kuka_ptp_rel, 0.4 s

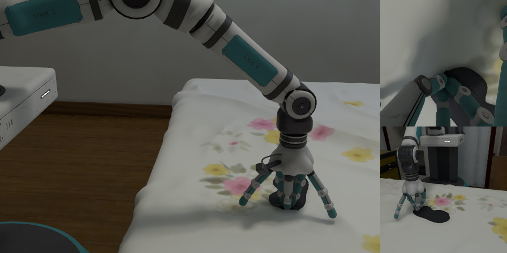R joints -12 68 62 0 49 -69, 722 137 19, 0 0 -100, 16 99 0, 0, tips 0 -6 148, 100 -33 139, 6 6 147, -7 8 148, -100 -33 139. Torso joints 370. Camera 602 -880 622, -10 92 -38, 99 11 0

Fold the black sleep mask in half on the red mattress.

PTP_REL {A1 -0.94, A2 -3.10, A3 0.75, A4 -0.02, A5 2.38, A6 1.46}
GRIP(0.0)
SET_index({index_x -6.5, index_y 1.8, index_z 3.6})
SET_little({little_x 6.5, little_y 1.8, little_z 3.7})
